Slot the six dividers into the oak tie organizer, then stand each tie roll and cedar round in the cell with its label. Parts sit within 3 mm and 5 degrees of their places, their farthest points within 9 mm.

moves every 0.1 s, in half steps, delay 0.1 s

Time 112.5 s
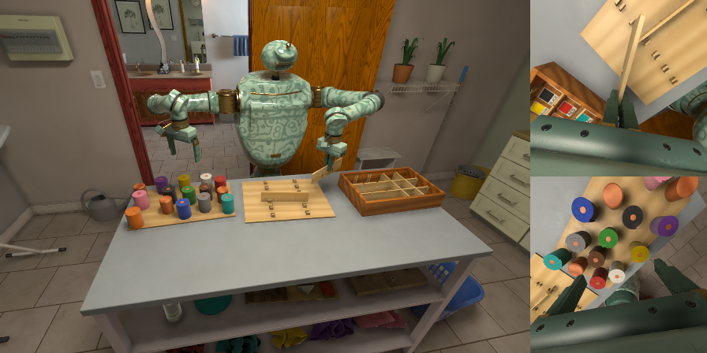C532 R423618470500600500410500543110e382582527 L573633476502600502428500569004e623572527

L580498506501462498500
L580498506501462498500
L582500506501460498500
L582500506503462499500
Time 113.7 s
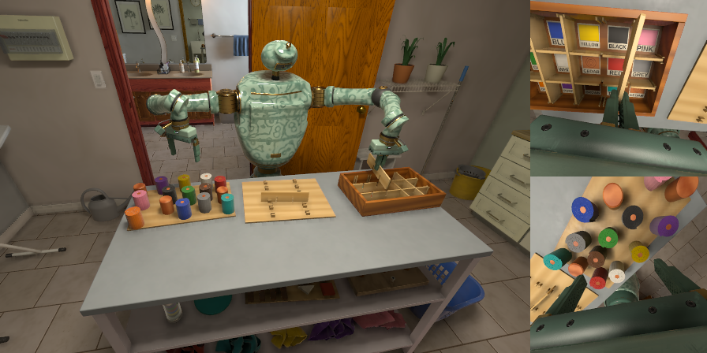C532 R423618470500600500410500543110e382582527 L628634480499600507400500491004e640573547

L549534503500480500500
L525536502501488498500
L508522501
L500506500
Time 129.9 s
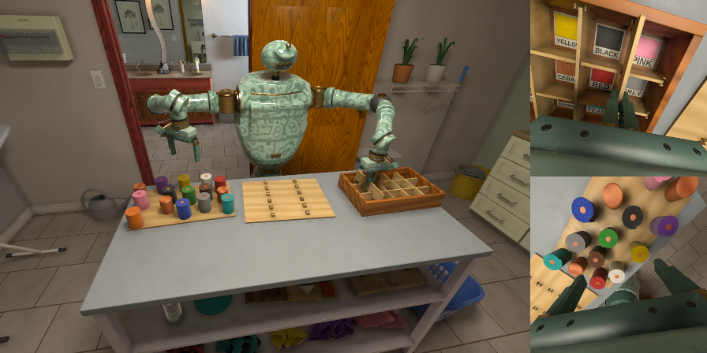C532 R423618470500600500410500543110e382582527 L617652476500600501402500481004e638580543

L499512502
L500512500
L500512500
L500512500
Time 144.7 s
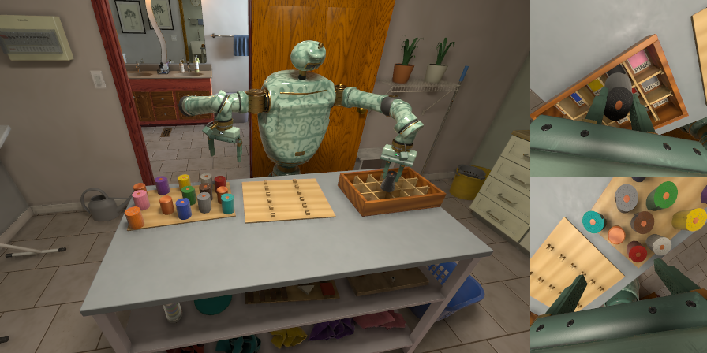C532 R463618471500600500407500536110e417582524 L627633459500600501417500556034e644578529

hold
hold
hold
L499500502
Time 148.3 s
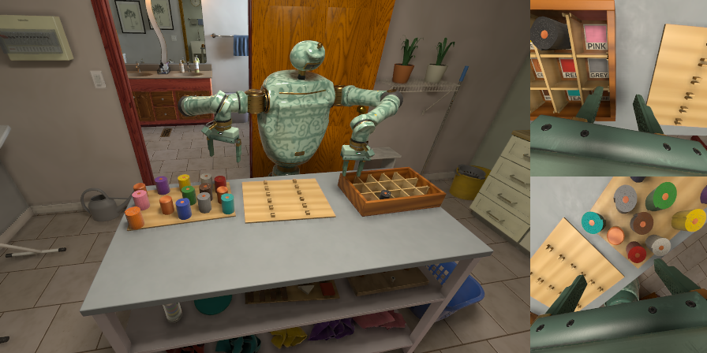C532 R463618471500600500407500536110e417582524 L591639478501600500400501498050e641571529

L447498525500484500500
L459498519
L478500511501498503500
hold
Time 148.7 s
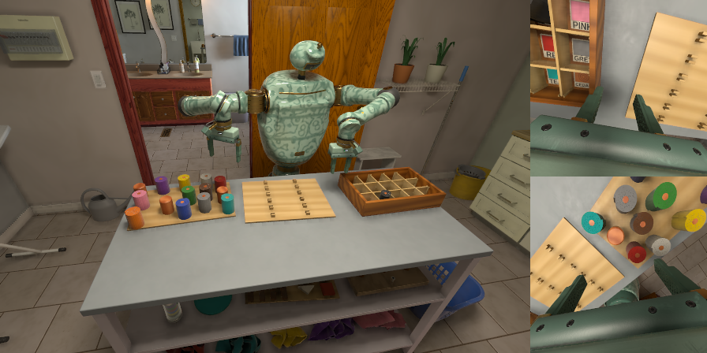C532 R463618471500600500407500536110e417582524 L582639482500600500400500490050e637569527

hold
L500498500500500500500
hold
B500496496
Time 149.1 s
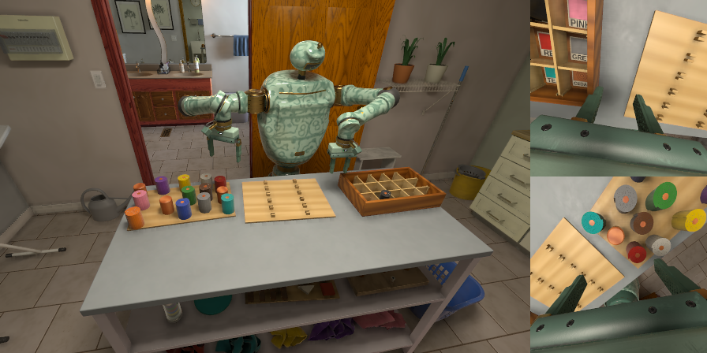C532 R463618471500600500407500536110e417582524 L582639482500600501400500490050e637569527

B500490489
B499483481
B499477473
B498470466
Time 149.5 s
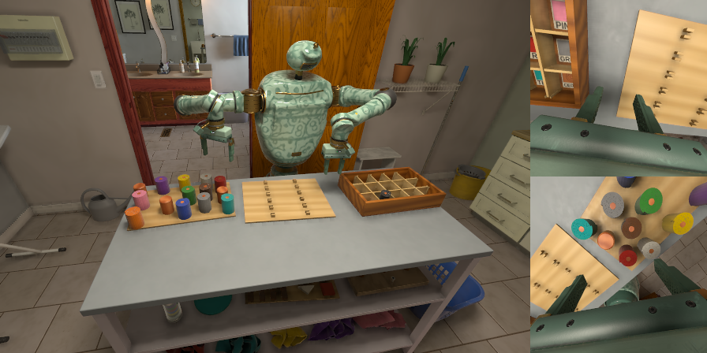C532 R450618473500600500409500541110e407582529 L570639478500600501400500495050e627569520

B498464460
B497459454
B497455448
B497452445
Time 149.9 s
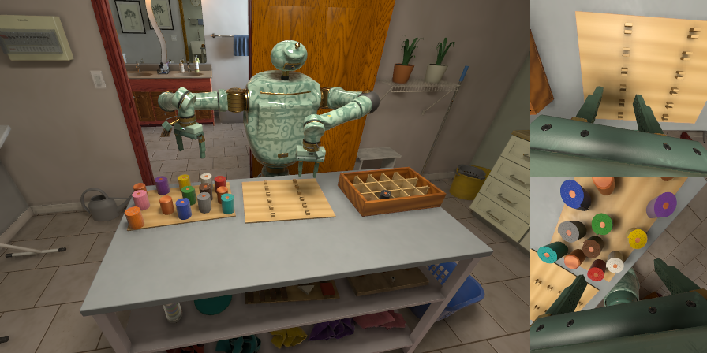C532 R418618482500600500415500553110e383582543 L538639470500600501400500509050e600569505

B496448441
B496446439
B495445438
B496446438
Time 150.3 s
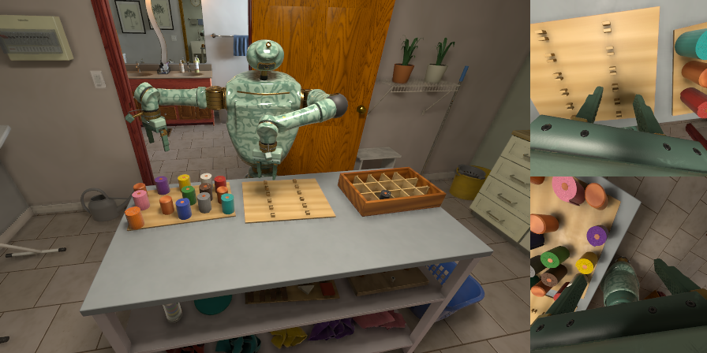C532 R377618500500600500426500567110e354582567 L493639468500600501404500526050e560569491

B496447440
B496449443
B496452446
B497456450
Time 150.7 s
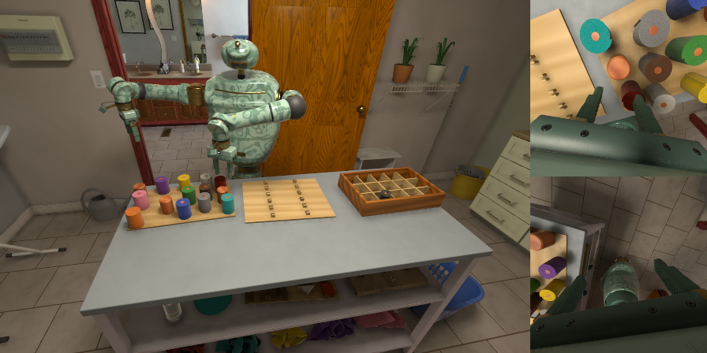C532 R342618525500600500439500579110e330582595 L450639473500600501410500543050e520569484

B498461455
B498466461
B498471467
B499478476
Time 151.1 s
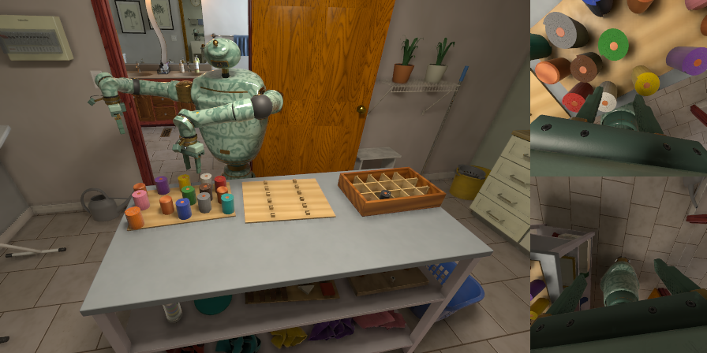C532 R320618546500600500449500586110e317582616 L421639481501600500415500553050e492569483

B500485483
B500492491
hold
hold
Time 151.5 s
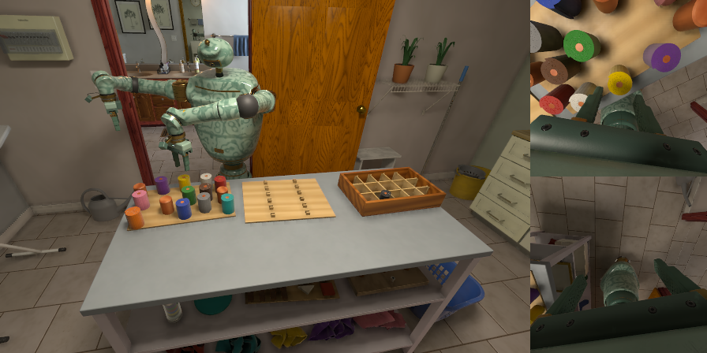C532 R314618552500600500451500587110e314582622 L413639484501600500417500556050e484569484

hold
hold
hold
L498518502500500500512
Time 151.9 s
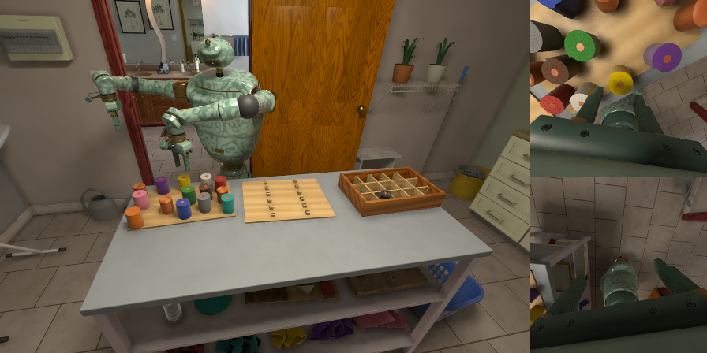C532 R315618552500600500451500587110e314582622 L414639484500600500417500556050e485569484

L497538503
L496544501
L498536500
L500522500
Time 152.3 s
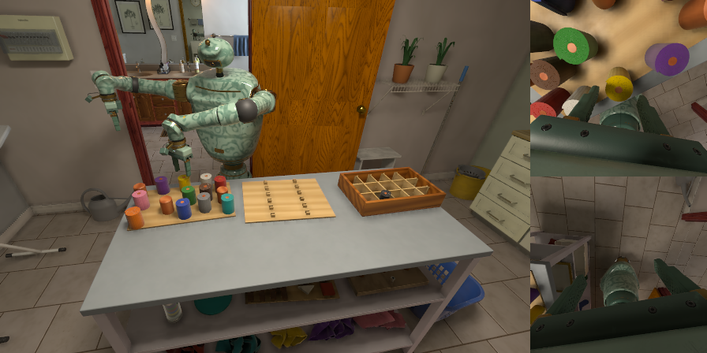C532 R315618552500600500451500587110e314582622 L413647484501600501417500556062e483574483

hold
hold
hold
L502510502498498500500
L502522502
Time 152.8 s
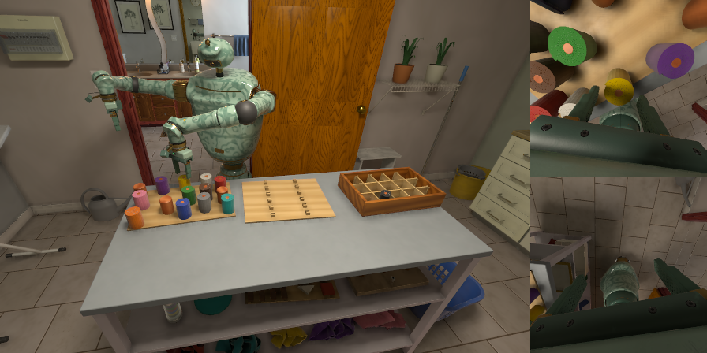C532 R315618552500600500451500587110e314582622 L413649484500600500417500556062e483575483

L500530502
L500532500
L500530502
L500526502
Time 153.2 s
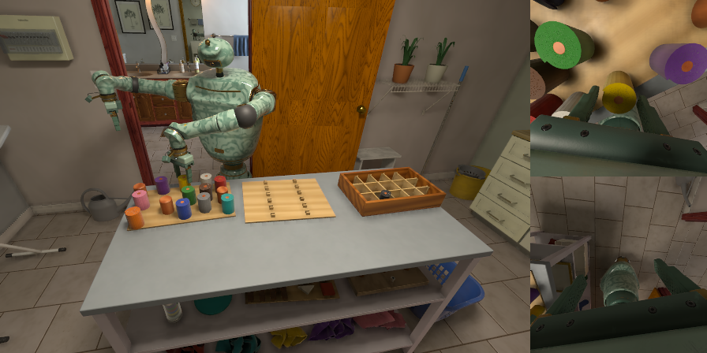C532 R315618552500600500451500587110e314582622 L413656484500600500417500555062e482579483

L500514502
hold
hold
L502498500500500500479
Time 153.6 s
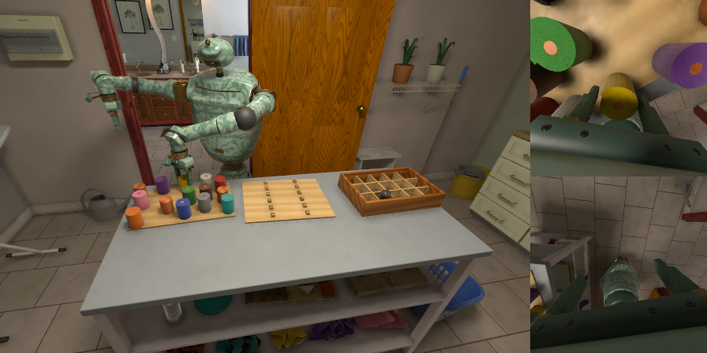C532 R315618552500600500451500587110e314582622 L413658484500600500417500555062e482581483

hold
hold
hold
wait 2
L500478502
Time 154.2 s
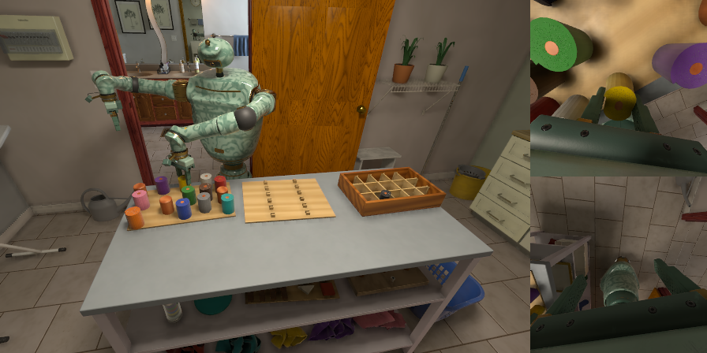C532 R315618552500600500451500587110e314582622 L413657484500600500417500555041e482580483

L500452502
L500424500
L505410493500502500500
L517410474500510500500
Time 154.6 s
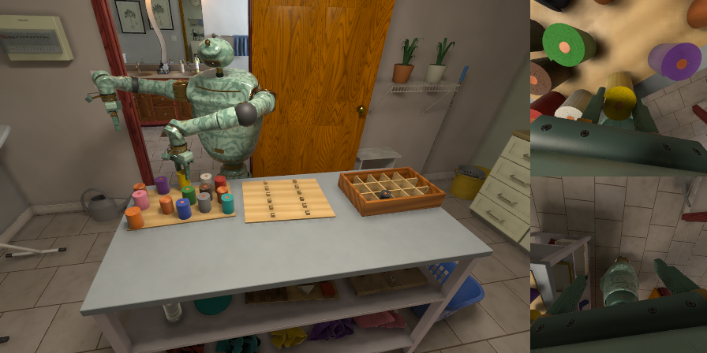C532 R315618552500600500451500587110e314582622 L413646484500600500417500555041e484572483

L533424454500518500500
L546452432500526500500
L555480418502532500500
L560496411502534498500
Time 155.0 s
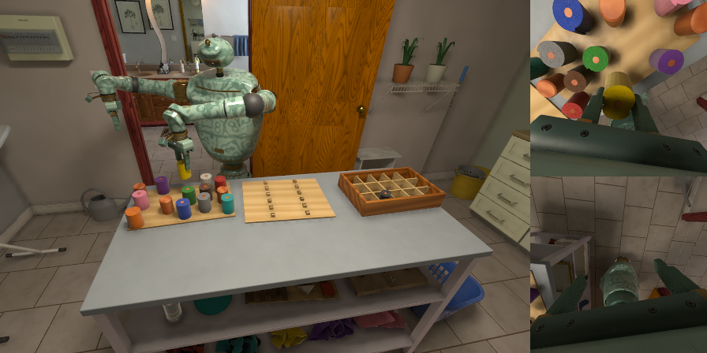C532 R315618552500600500451500587110e314582622 L421633472500600500426500567041e493569482

L562500410500536498500
L560500413498538500500
L559500413498536500497
L557498414500534498496
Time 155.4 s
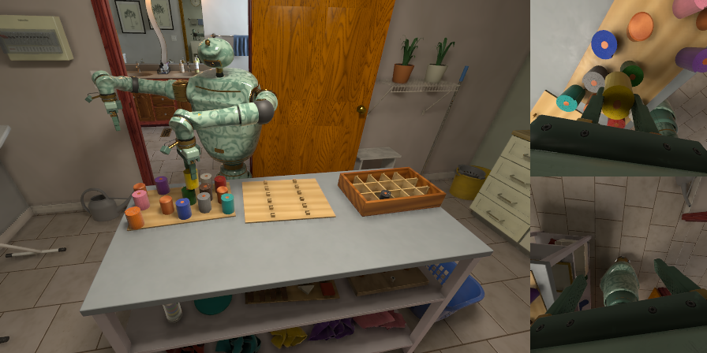C532 R315618552500600500451500587110e314582622 L434633453500600500447500585041e501575481

L557498416500534498500
L551500425498528500500
L545500435498522500500
L534498449498514500500
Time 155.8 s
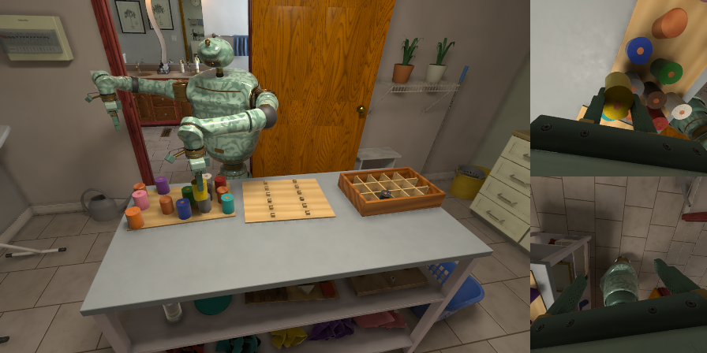C532 R315618552500600500451500587110e314582622 L445633436500600501467499594038e502579480

L524498462500508498500
L514498479
L505498493498502500500
hold
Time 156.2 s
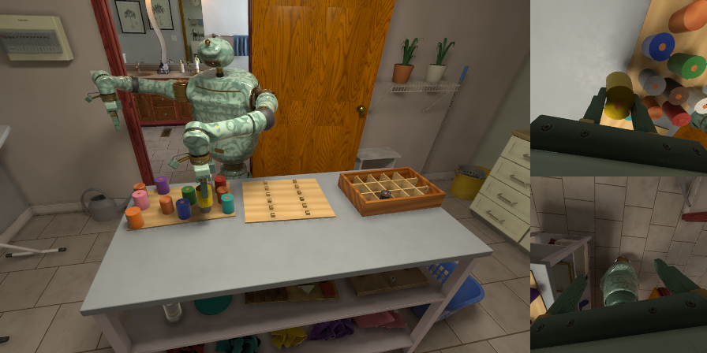C532 R315618552500600500451500587110e314582622 L450633429501600501472499596037e500580480

hold
hold
hold
B500505506
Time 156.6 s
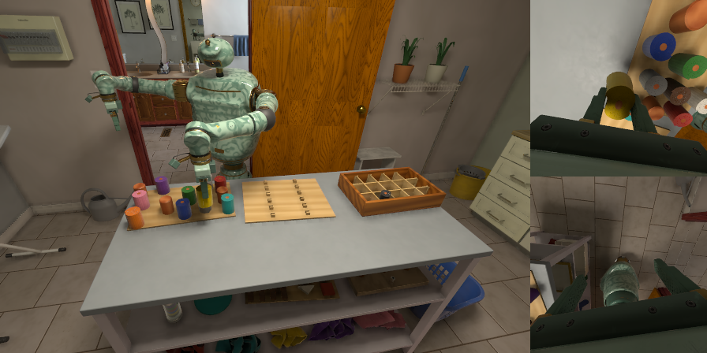C532 R315618552500600500451500587110e314582622 L450633429500600500472500596037e501580480

B500514516
B500524527
B499534539
B498543549
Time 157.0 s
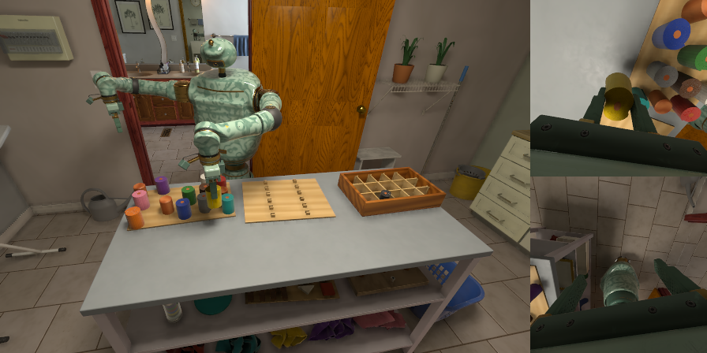C532 R324618541501600500447500585110e321582608 L466633427501600500467500594037e518580481

B498550557
B498557564
B497560568
B496563572
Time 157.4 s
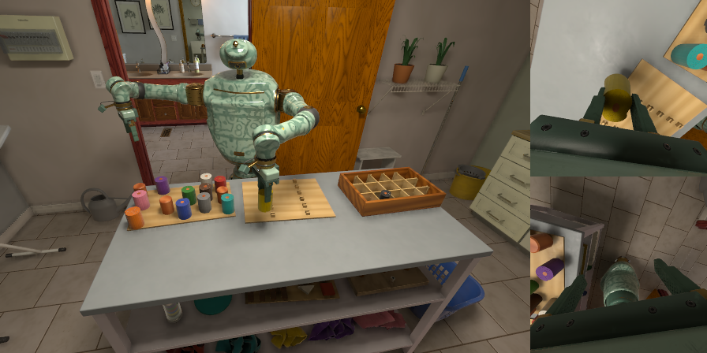C532 R358618513500600500432500574110e344582577 L518633425500600500451500587037e561580489

B496565574
B497565574
B497564573
B497561569
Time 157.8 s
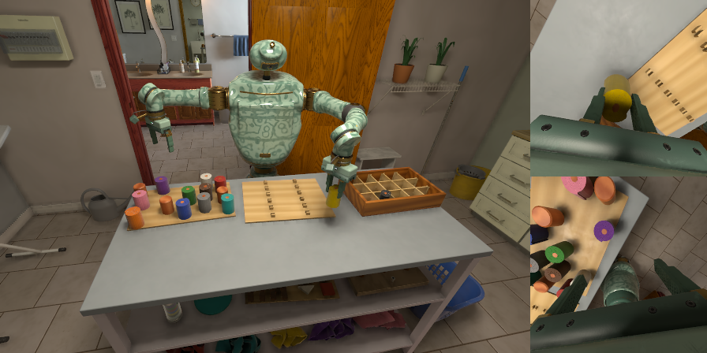C532 R406618487500600500418500557110e379582546 L581633436500600500433500574037e610580508

B497555562
B498548555
B498541548
B499532537
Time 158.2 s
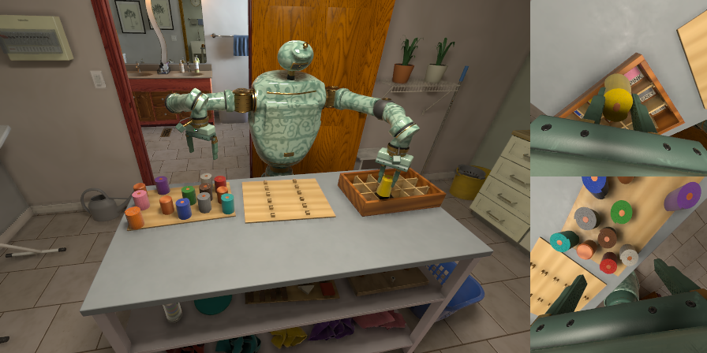C532 R449618474500600500409500542110e409582529 L630633455500600500421500561037e643580529

B500524527
B500513514
hold
L494498499501500498500
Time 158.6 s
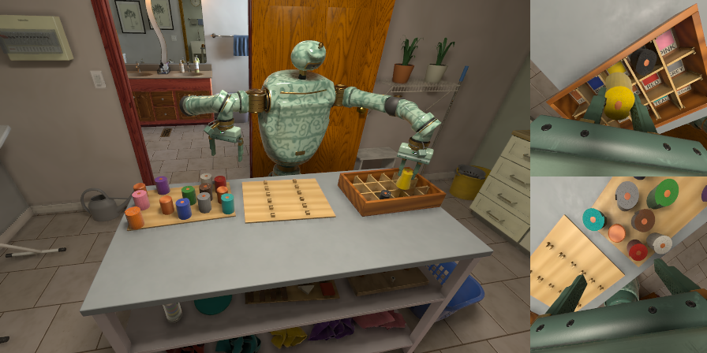C532 R465618472500600500406500535110e419582524 L648633465500600500417499555037e653580537

hold
hold
hold
hold
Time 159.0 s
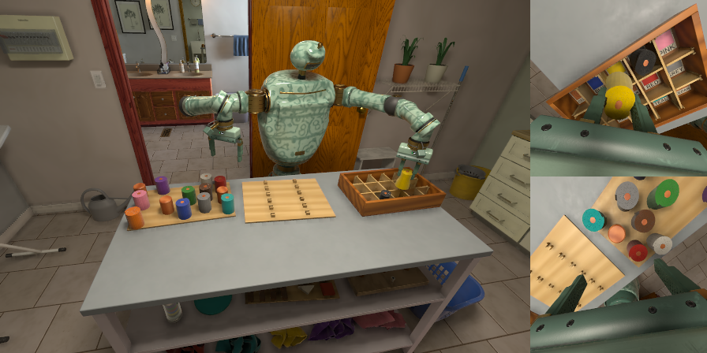C532 R464618472500600500407500536110e418582525 L647633465500600501417500556037e652580537

hold
hold
hold
L503514499
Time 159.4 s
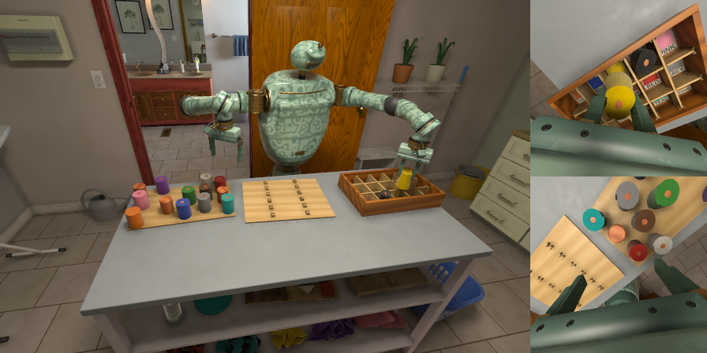C532 R464618472500600500407500536110e418582525 L646633465500600501417500556037e652580537

L503530499
L503546499
L503554499
L500560500
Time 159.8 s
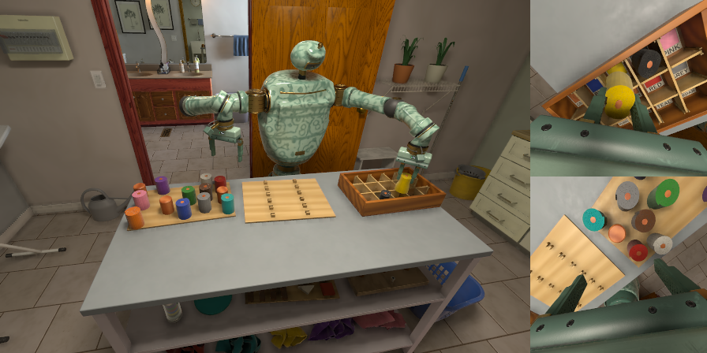C532 R464618472500600500407500536110e418582525 L647640464500600501417500556037e652585536

L500558500
L500552500
L499544502
L499534502
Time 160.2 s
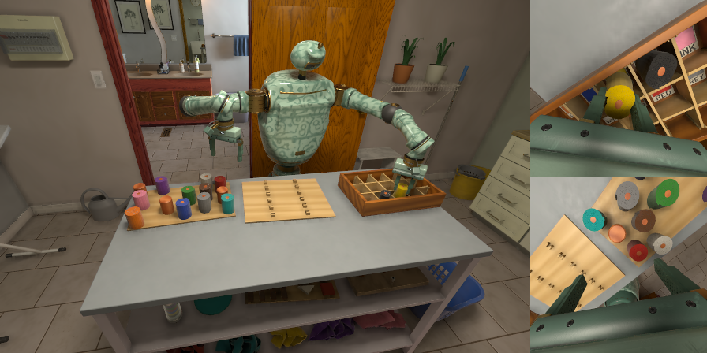C532 R464618472500600500407500536110e418582525 L647653464500600501417500556037e651591536

L500524500
L500512500
hold
hold
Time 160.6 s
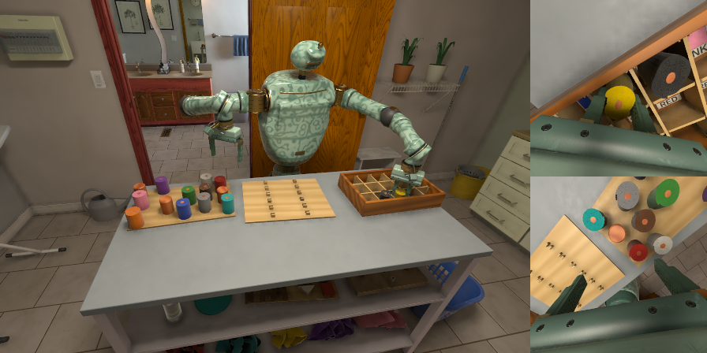C532 R464618472500600500407500536110e418582525 L647657464500600501417500556037e650593536

L499500502500500500512
hold
hold
hold
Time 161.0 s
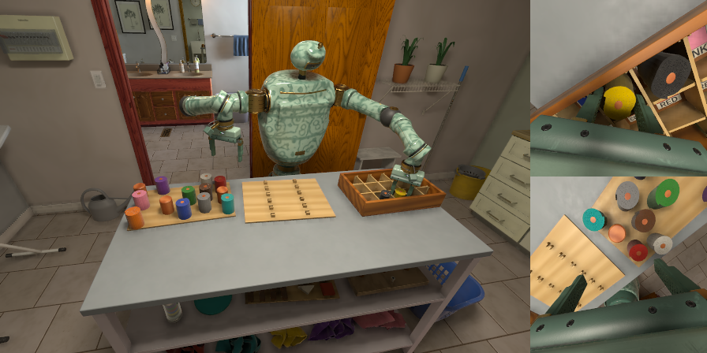C532 R464618472500600500407500536110e418582525 L647657464500600501417500556049e650593536

L502494501
L502476501
L497454501
L486434502500496500500
L472424501500490500500
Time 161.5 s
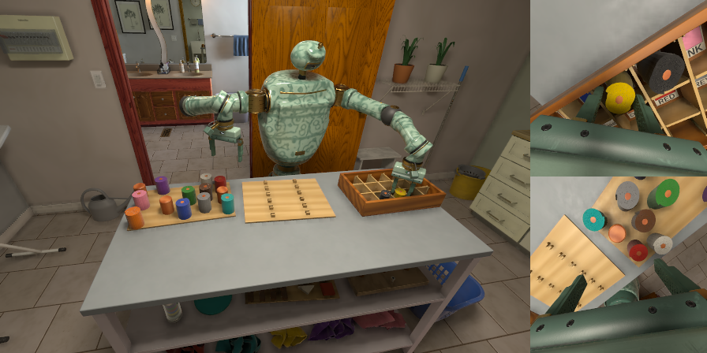C532 R464618472500600500407500536110e418582525 L647651464500600501417500555049e651589536

L444438500500484500500e494456495
L417460499500480500500
L401480500500476500500
L399494499502474501500
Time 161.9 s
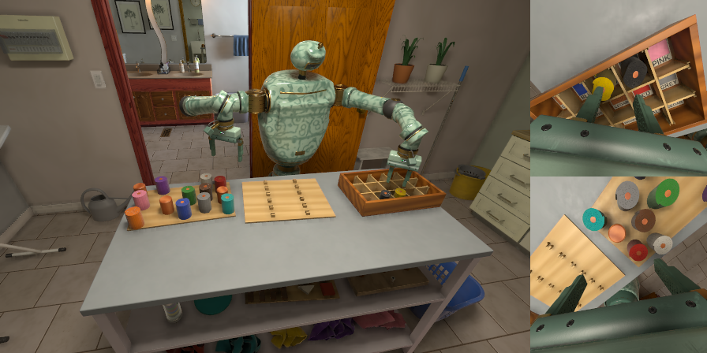C532 R464618472500600500407500536110e418582525 L633639464501600500410501544049e649581534

L397498498501472503500
L394498499499470502500
L396500500500472500500
L396498500500472500500
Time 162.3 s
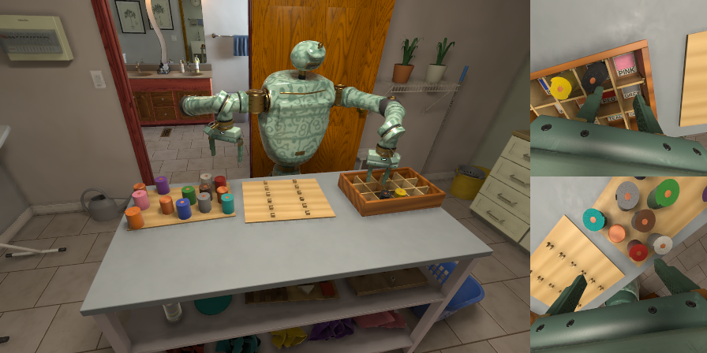C532 R464618472500600500407500536110e418582524 L611639463500600500403500525049e640579528

L396498500500472500500
L399500499499472502500
L399500499499474502500
L403498499500476500500
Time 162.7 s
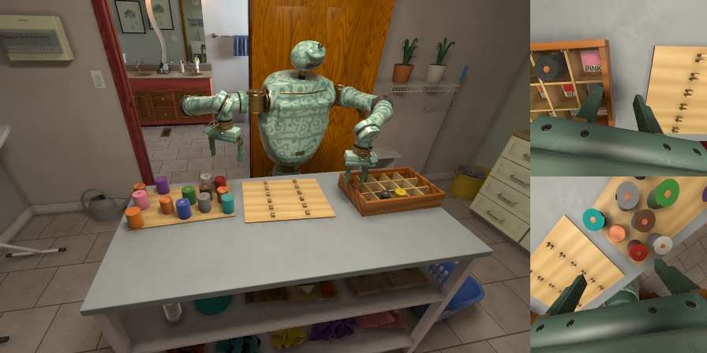C532 R464618472500600500407500536110e418582524 L589639463500600500400500504049e626577523

L411498501500480500500
L425498501499486502500
L441500501499492502500
L457500500500496500500
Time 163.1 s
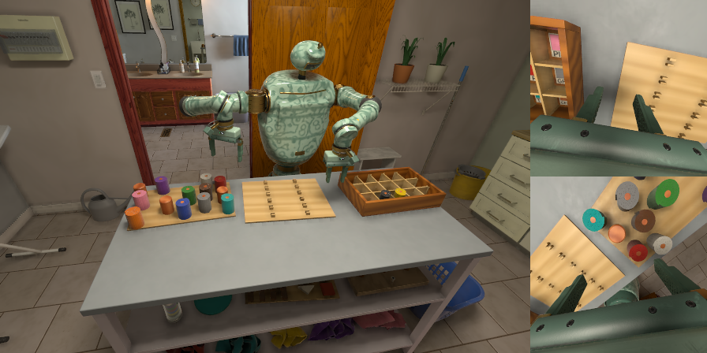C532 R464618472500600500407500536110e418582524 L571639463500600501400500491049e613577520

L478500500500498500500
L493498501
hold
hold
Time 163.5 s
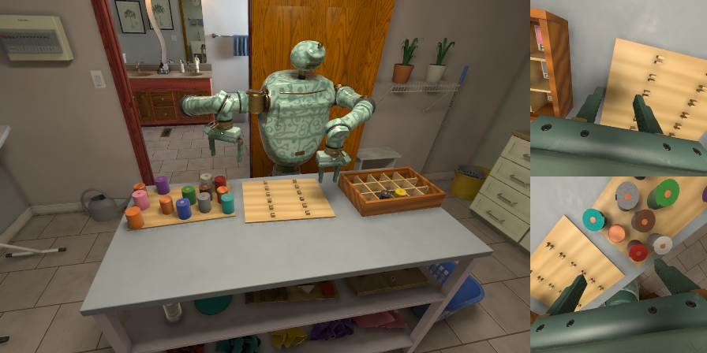C532 R464618472500600500407500536110e418582525 L567639463500600501401500489049e611577520

hold
B500497496
B500491489
B499484482
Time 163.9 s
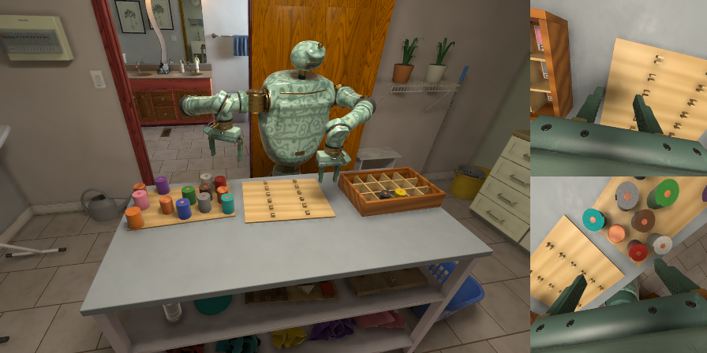C532 R463618472500600500407500536110e416582526 L565639463500600501400500490049e608577519

B499477475
B499471467
B498466460
B497461455
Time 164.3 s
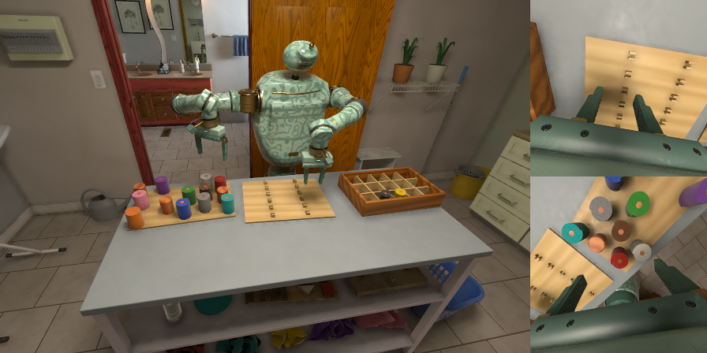C532 R443618476500600500410500544110e399582534 L544639458500600501400500499049e589577509

B497457451
B497453446
B496451443
B496448441
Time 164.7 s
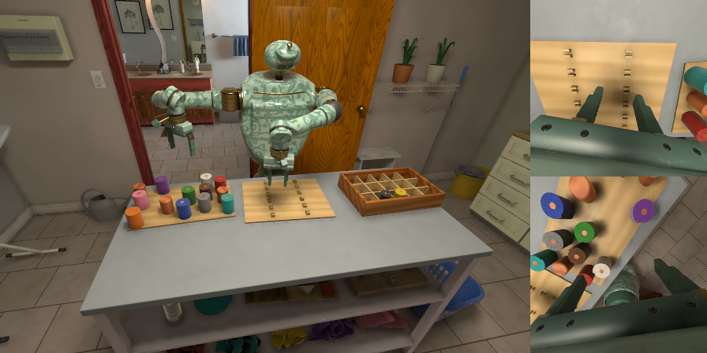C532 R407618487500600500418500557110e371582553 L504639454500600501401500514049e556577498

B496447439
L498498502 B496447439
B496448440
B496449441
